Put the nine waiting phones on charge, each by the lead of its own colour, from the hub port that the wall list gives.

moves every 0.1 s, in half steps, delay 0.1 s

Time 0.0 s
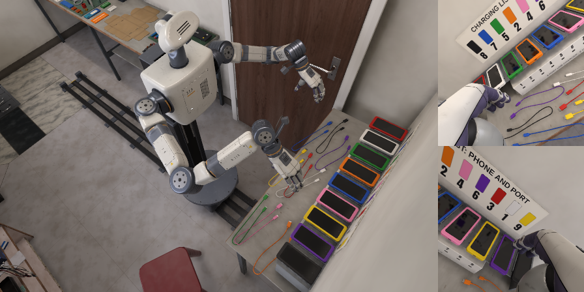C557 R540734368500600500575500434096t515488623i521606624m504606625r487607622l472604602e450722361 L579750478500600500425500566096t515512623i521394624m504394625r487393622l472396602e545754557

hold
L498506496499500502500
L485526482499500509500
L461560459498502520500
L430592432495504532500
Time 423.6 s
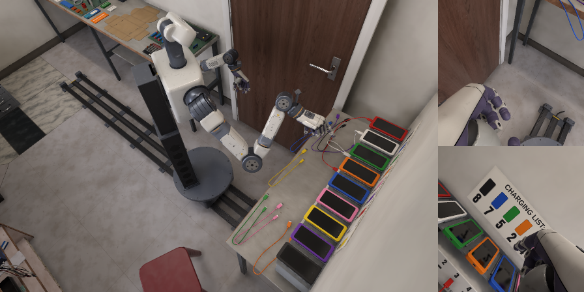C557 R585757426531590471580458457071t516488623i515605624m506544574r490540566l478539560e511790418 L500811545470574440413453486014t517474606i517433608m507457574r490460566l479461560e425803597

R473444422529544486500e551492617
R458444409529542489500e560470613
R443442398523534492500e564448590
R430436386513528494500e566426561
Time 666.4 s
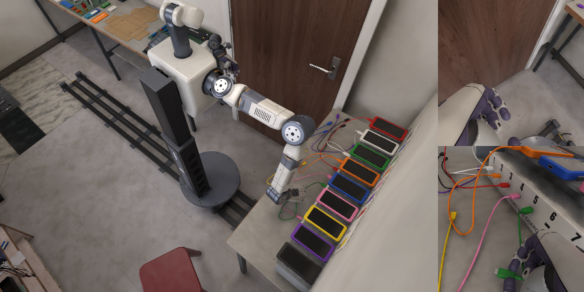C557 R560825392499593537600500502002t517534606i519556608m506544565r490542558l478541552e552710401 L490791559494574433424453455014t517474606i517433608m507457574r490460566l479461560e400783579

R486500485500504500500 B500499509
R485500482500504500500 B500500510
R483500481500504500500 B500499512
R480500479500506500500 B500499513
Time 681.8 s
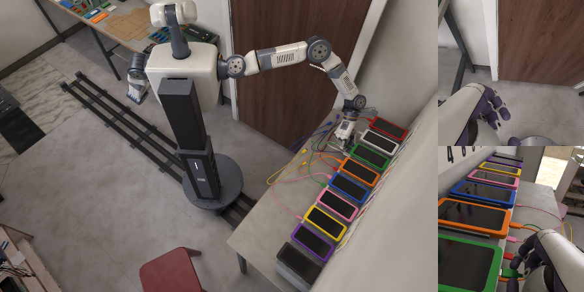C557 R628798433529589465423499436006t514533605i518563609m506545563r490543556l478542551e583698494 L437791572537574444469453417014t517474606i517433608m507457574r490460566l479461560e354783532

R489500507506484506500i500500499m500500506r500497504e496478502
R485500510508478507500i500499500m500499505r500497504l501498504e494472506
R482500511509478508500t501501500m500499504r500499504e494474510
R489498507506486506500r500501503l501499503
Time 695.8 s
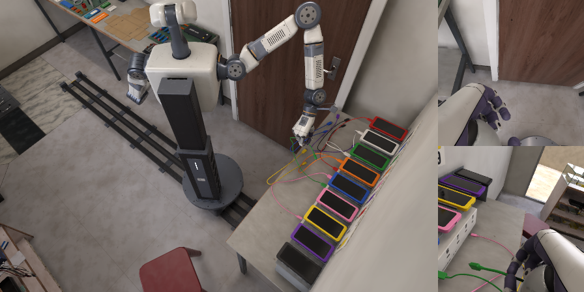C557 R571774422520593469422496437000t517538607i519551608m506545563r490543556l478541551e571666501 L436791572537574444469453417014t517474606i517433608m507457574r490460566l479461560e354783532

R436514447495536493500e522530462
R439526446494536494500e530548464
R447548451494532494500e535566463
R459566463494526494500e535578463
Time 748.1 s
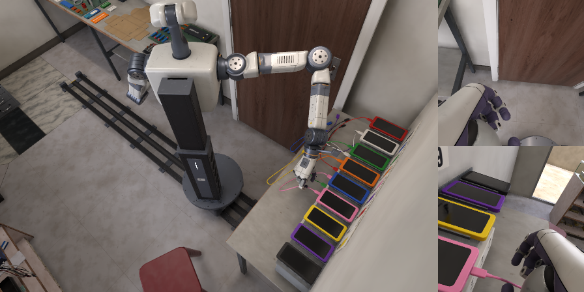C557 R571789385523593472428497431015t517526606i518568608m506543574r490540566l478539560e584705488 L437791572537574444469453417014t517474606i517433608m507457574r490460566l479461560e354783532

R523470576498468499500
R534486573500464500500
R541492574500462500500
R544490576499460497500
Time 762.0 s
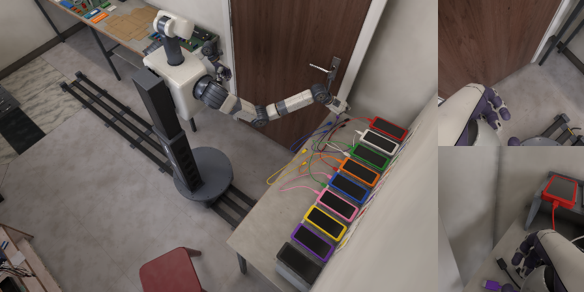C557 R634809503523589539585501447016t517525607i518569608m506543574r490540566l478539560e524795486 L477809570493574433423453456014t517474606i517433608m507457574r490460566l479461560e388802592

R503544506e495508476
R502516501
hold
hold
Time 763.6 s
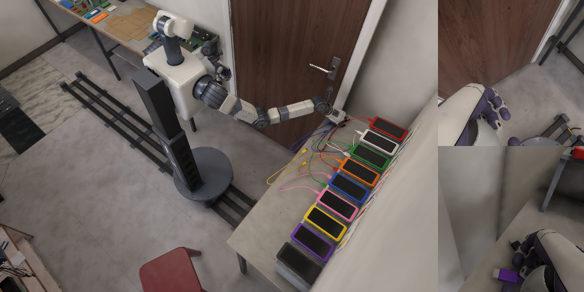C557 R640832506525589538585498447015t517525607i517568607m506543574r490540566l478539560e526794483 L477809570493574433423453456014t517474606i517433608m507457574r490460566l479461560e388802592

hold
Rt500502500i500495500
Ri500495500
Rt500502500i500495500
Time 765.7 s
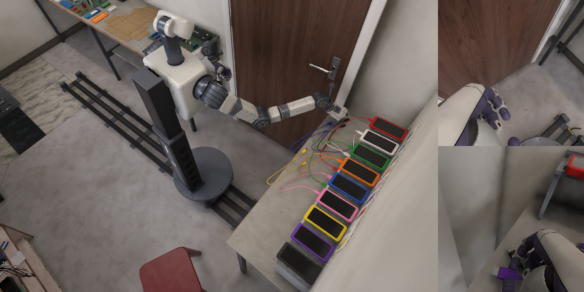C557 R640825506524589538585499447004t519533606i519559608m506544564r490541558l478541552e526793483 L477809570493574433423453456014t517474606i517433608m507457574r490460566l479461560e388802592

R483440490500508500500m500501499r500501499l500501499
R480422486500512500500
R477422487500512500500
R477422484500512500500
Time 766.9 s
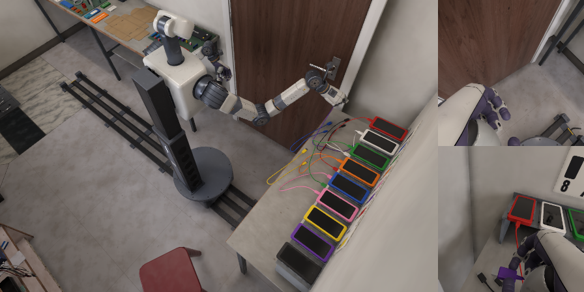C557 R626783496536589529572493431005t519533606i519559608m506545562r490542556l478542551e525793487 L477809570493574433423453456014t517474606i517433608m507457574r490460566l479461560e388802592

R465430477491508495500
R463430476491508495500
R465432477494510494500
R468438479494508494500
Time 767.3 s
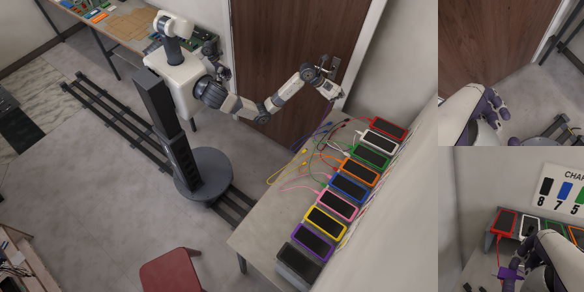C557 R618768491541588521567486427005t519533606i519559608m506545562r490542556l478542551e527791488 L477809570493574433423453456014t517474606i517433608m507457574r490460566l479461560e388802592

R473450482496506495500
R485472489497504498500
R495490497
hold
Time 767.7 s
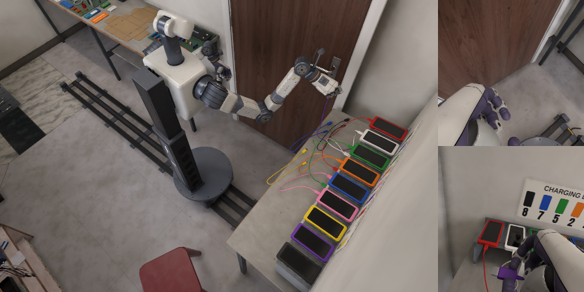C557 R613757487546587516562482424005t519533606i519559608m506545562r490542556l478542551e530789488 L477809570493574433423453456014t517474606i517433608m507457574r490460566l479461560e388802592

hold
hold
hold
hold
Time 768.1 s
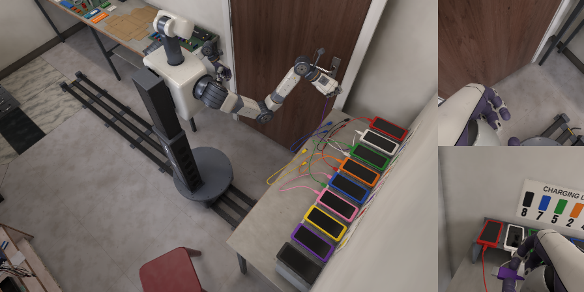C557 R613757487545588516562482424005t519533606i519559608m506545562r490542556l478542551e530789488 L477809570493574433423453456014t517474606i517433608m507457574r490460566l479461560e388802592

hold
hold
hold
hold
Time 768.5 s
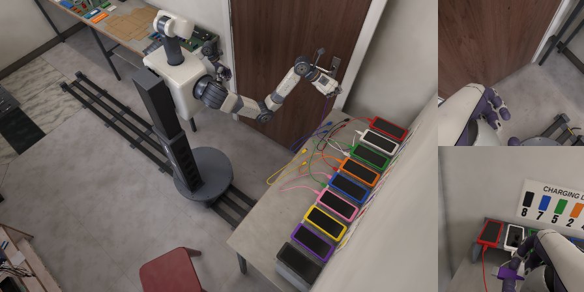C557 R613757487545588516562482424005t519533606i519559608m506545562r490542556l478542551e530789488 L477809570493574433423453456014t517474606i517433608m507457574r490460566l479461560e388802592

hold
hold
hold
hold
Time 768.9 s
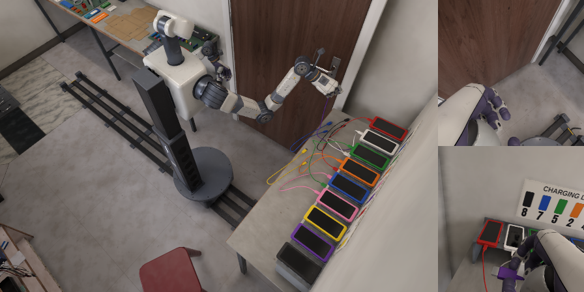C557 R613757487545588516562482424005t519533606i519559608m506545562r490542556l478542551e530789488 L477809570493574433423453456014t517474606i517433608m507457574r490460566l479461560e388802592

hold
hold
hold
hold
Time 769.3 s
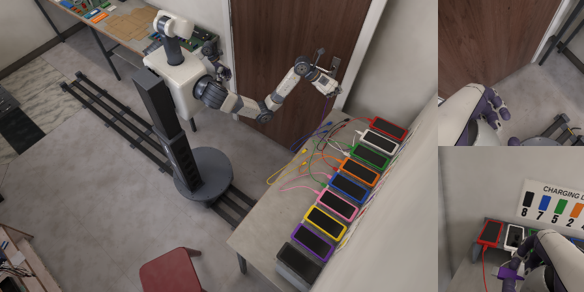C557 R613758487545588516562482424005t519533606i519559608m506545562r490542556l478542551e530789488 L477809570493574433423453456014t517474606i517433608m507457574r490460566l479461560e388802592

hold
hold
hold
hold
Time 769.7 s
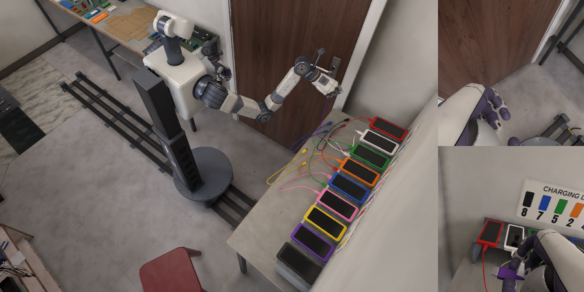C557 R613758487545588516562482424005t519533606i519559608m506545562r490542556l478542551e530789488 L477809570493574433423453456014t517474606i517433608m507457574r490460566l479461560e388802592

hold
hold
hold
hold
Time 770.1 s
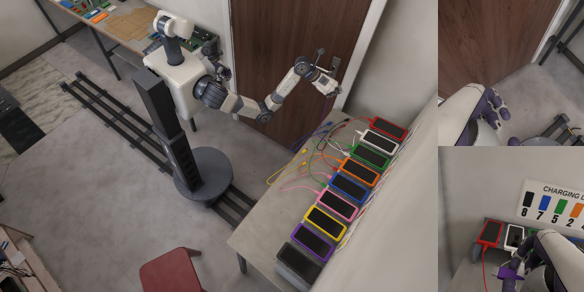C557 R613757487545588516562482424005t519533606i519559608m506545562r490542556l478542551e530789488 L477809570493574433423453456014t517474606i517433608m507457574r490460566l479461560e388802592

hold
hold
hold
hold
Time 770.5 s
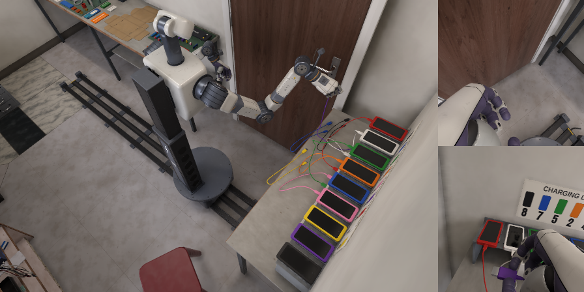C557 R613757487545588516562482424005t519533606i519559608m506545562r490542556l478542551e530789488 L477809570493574433423453456014t517474606i517433608m507457574r490460566l479461560e388802592

hold
hold
hold
hold
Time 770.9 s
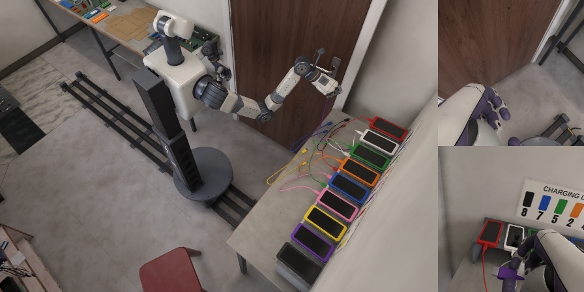C557 R613757487545588516562482424005t519533606i519559608m506545562r490542556l478542551e530789488 L477809570493574433423453456014t517474606i517433608m507457574r490460566l479461560e388802592

hold
hold
hold
hold
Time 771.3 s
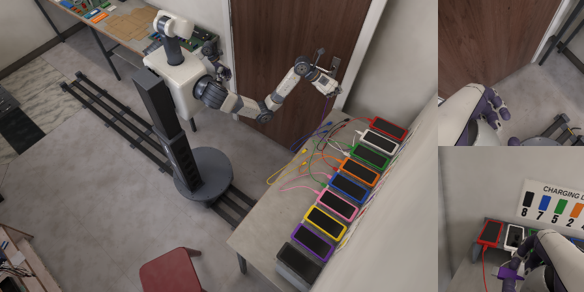C557 R613757487545588516562482424005t519533606i519559608m506545562r490542556l478542551e530789488 L477809570493574433423453456014t517474606i517433608m507457574r490460566l479461560e388802592

hold
hold
hold
hold
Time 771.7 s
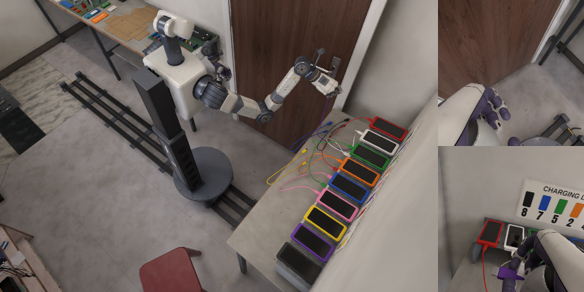C557 R613757487545588516562482424005t519533606i519559608m506545562r490542556l478542551e530789488 L477809570493574433423453456014t517474606i517433608m507457574r490460566l479461560e388802592

hold
R481502501500502500500e494508494
R460504502500504500500
R446504501502504501500
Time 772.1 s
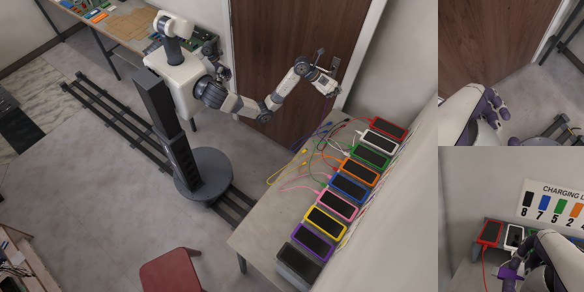C557 R612758487545588516562482424005t519533606i519559608m506545562r490542556l478542551e529789488 L477809570493574433423453456014t517474606i517433608m507457574r490460566l479461560e388802592

R442504501502504501500
R442504501500506500500
R442506504500506500500
R444506505501506503500
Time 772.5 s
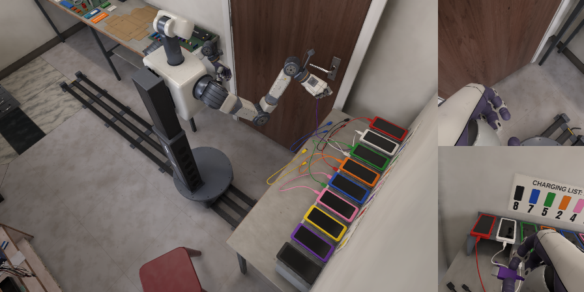C557 R600759487546587515559482421005t519533606i519559608m506545562r490542556l478542551e524794488 L477809570493574433423453456014t517474606i517433608m507457574r490460566l479461560e388802592

R441506506501506503500
R442504508502506501500
R442502508500506500500
R443502511499504502500e474510517
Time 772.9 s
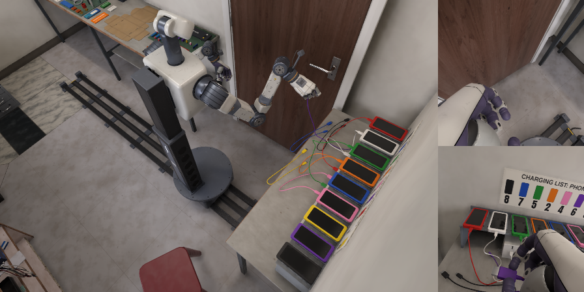C557 R588760488547587513556483419005t519533606i519559609m506545562r490542556l478542551e519797490 L477809570493574433423453456014t517474606i517433608m507457574r490460566l479461560e388802592

R445502512499504502500e467508534
R445502515501506503500e461506544
R444502517500506500500e456504544
R443500518500506500500e456504541
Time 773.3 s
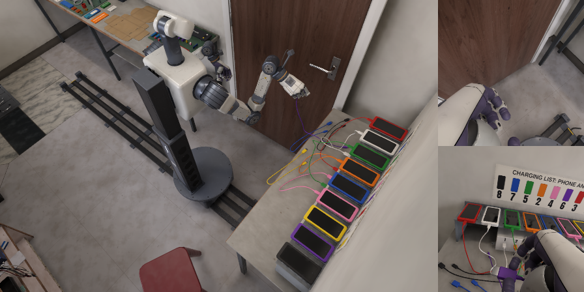C557 R576760490547588512553483417005t519533606i519559608m506545562r490542556l478542551e512799496 L477809570493574433423453456014t517474606i517433608m507457574r490460566l479461560e388802592

R445500519500506500500e458504538
R450500520499506502500e459502534
R454502515499504502500e461500528
R472500509
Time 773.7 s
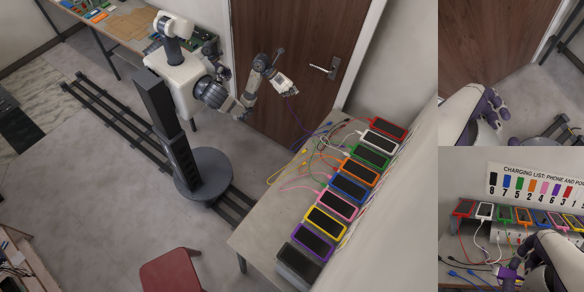C557 R565760494547588510549483415005t519533606i519559609m506545562r490542556l478542551e502800504 L477809570493574433423453456014t517474606i517433608m507457574r490460566l479461560e388802592

hold
hold
hold
hold
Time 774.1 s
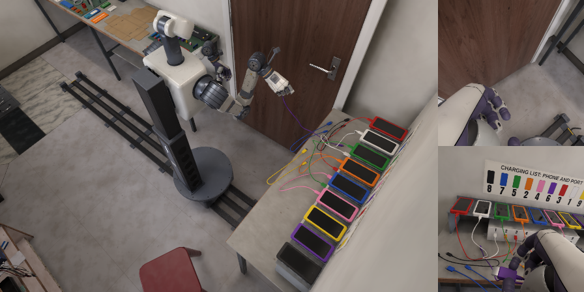C557 R561760495547588509549483414005t519533606i519559609m506545562r490542556l478542551e499800506 L477809570493574433423453456014t517474606i517433608m507457574r490460566l479461560e388802592

hold
R499500502
hold
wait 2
R496496516495500497500
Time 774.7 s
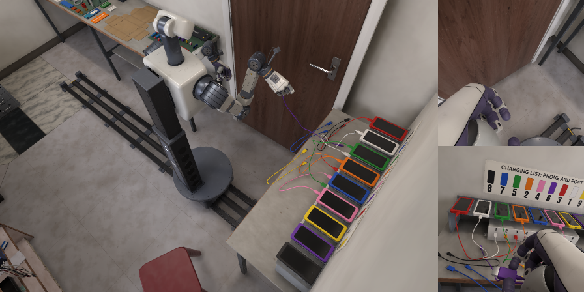C557 R561760495547588509549483414005t519533606i519559609m506545562r490542556l478542551e499800506 L477809570493574433423453456014t517474606i517433608m507457574r490460566l479461560e388802592

R489492531490500494500e493504496
R487490539486500492500e494506494
R487490539486498492500e495506493
R487490539486498492500e496504495
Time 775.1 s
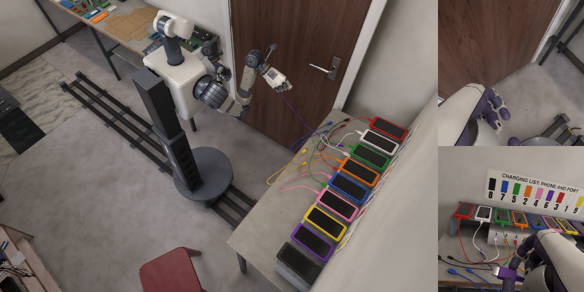C557 R559759501551586503548475416005t519533606i519559609m506545562r490542556l478542551e498801505 L477809570493574433423453456014t517474606i517433608m507457574r490460566l479461560e388802592

R487490539486498492500e497502498
R489490540486498492500e497502501
R489490540486498492500e499500502
R487488539486500492500e501500503
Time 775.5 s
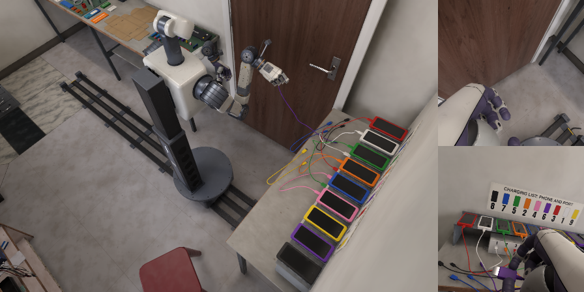C557 R557756509556583495547463420005t519533606i519559609m506545562r490542556l478542551e497801504 L477809570493574433423453456014t517474606i517433608m507457574r490460566l479461560e388802592

R487490539486500492500e501498503
R488490537486498492500e501498503
R487490539486498492500e501498505
R488490537486498492500
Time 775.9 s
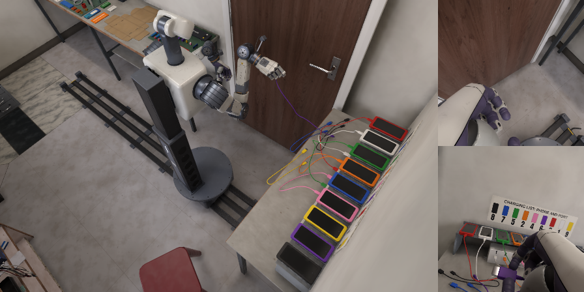C557 R554754517561578487545452424005t519533606i519559609m506545562r490542556l478542551e498801505 L477809570493574433423453456014t517474606i517433608m507457574r490460566l479461560e388802592

R489490535488498493500
R494494522493498496500
hold
R500500500500500500500
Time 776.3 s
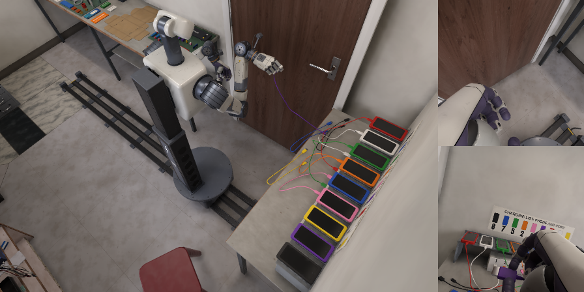C557 R552752522564575482544445429005t519533606i519559609m506545562r490542556l478542551e498800507 L477809570493574433423453456014t517474606i517433608m507457574r490460566l479461560e388802592

hold
hold
hold
hold
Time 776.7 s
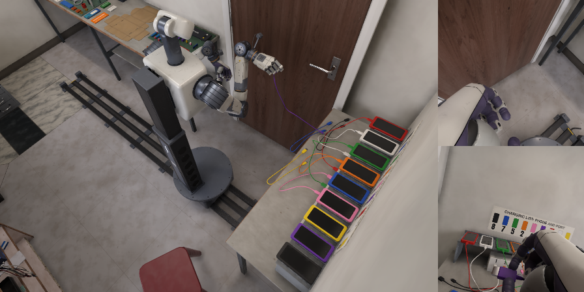C557 R552752522564575482544445429005t519533606i519559609m506545562r490542556l478542551e497800507 L477809570493574433423453456014t517474606i517433608m507457574r490460566l479461560e388802592

hold
hold
hold
hold
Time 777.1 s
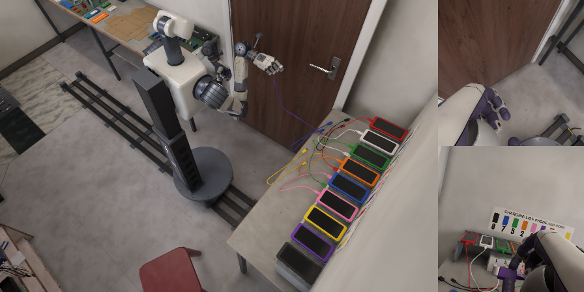C557 R552752522564575482544445428005t519533606i519559609m506545562r490542556l478542551e497800507 L477809570493574433423453456014t517474606i517433608m507457574r490460566l479461560e388802592

hold
hold
hold
hold
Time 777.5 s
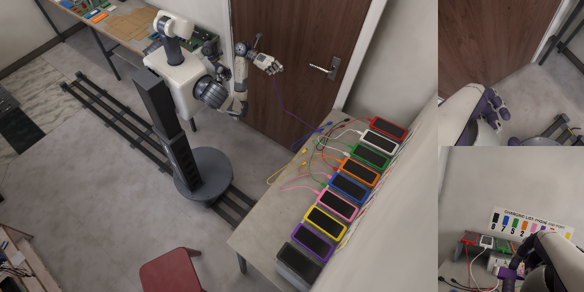C557 R552752522564575482544445428005t519533606i519559609m506545562r490542556l478542551e497800507 L477809570493574433423453456014t517474606i517433608m507457574r490460566l479461560e388802592

hold
hold
hold
hold
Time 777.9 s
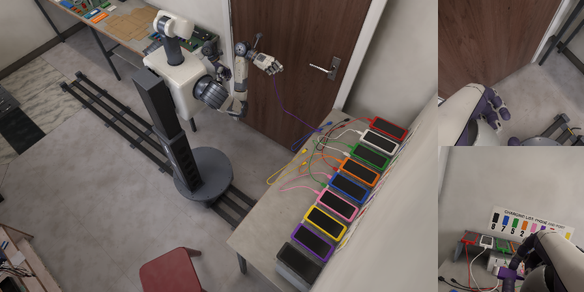C557 R552752522564575482544445428005t519533606i519559609m506545562r490542556l478542551e497800507 L477809570493574433423453456014t517474606i517433608m507457574r490460566l479461560e388802592

hold
R519492490e525496493
R540484482e546488487
R562474473e558482487
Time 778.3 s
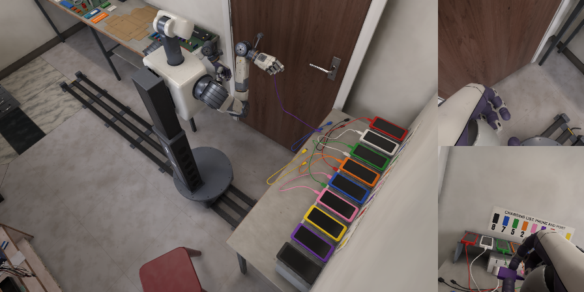C557 R555751521564575482543445429005t519533606i519559609m506545562r490542556l478542551e499800506 L477809570493574433423453456014t517474606i517433608m507457574r490460566l479461560e388802592

R567470472e553480491
R571468469e542480499
R571468469e532480505
R572470470
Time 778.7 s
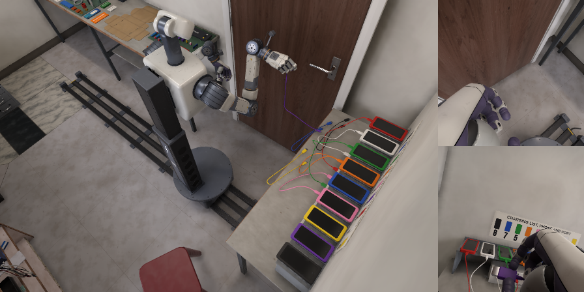C557 R569745515564575482544446428005t519533606i519559609m506545562r490542556l478542551e510796505 L477809570493574433423453456014t517474606i517433608m507457574r490460566l479461560e388802592

R572472470503500499500
R575474469
R574474471502500501500
R574474471503500502500
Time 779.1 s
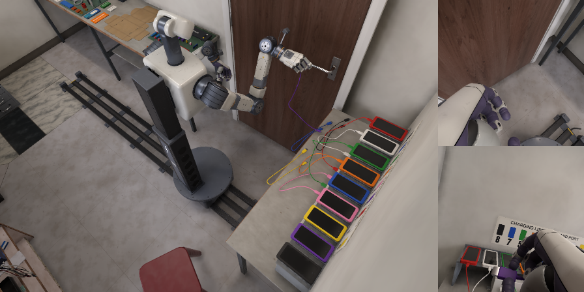C557 R584739509563575483544447428005t519533606i519559609m506545562r490542556l478542551e518791505 L477809570493574433423453456014t517474606i517433608m507457574r490460566l479461560e388802592

R573476468e545468489
R574476467504500500500e543470485
R573478466e540470486
R572480463503502502500e537470487
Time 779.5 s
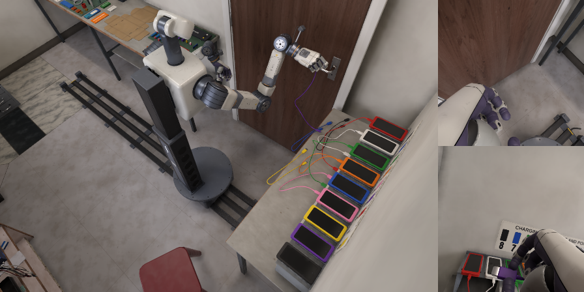C557 R602734502562577485544450426005t519533606i519559609m506545562r490542556l478542551e529782503 L477809570493574433423453456014t517474606i517433608m507457574r490460566l479461560e388802592

R570482462e538468485
R570480459502502501500
R569478456503502499500
R561468459503502499500e532458497
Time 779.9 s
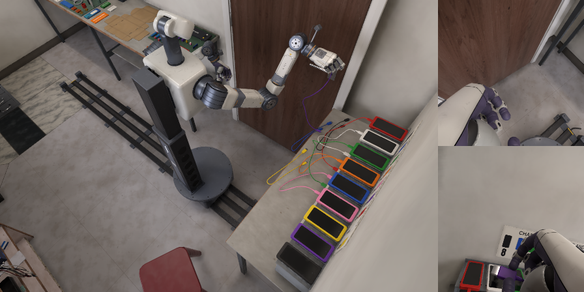C557 R615731495561578485544451425005t518533606i519559609m506545562r490542556l478542551e535777501 L477809570493574433423453456014t517474606i517433608m507457574r490460566l479461560e388802592

R550454464501502498500e531452502
R531436478497502498500
R511424488495502497500
R498416496495500497500 L500500500
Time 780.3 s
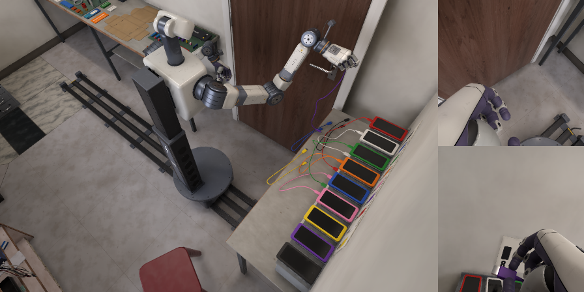C557 R624720488561578484543451424005t518533606i519559609m506545562r490542556l478542551e542767500 L477809570493574433423453456014t517474606i517433608m507457574r490460566l479461560e388802592

R490416497496500495500
R486418497495500497500
R480418495
R475422495497500498500
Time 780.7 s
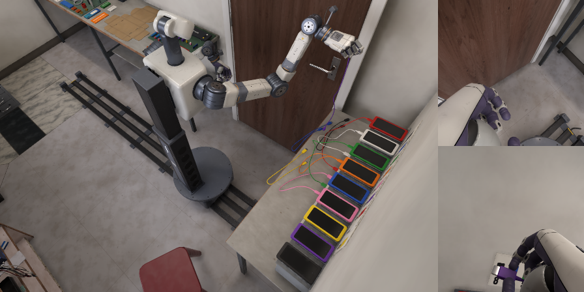C557 R622702487562576481541447426005t518533606i519559609m506545562r490542556l478542551e546755503 L477809570493574433423453456014t517474606i517433608m507457574r490460566l479461560e388802592

R472422493
R468424491
R467424490499500497500
R470434492
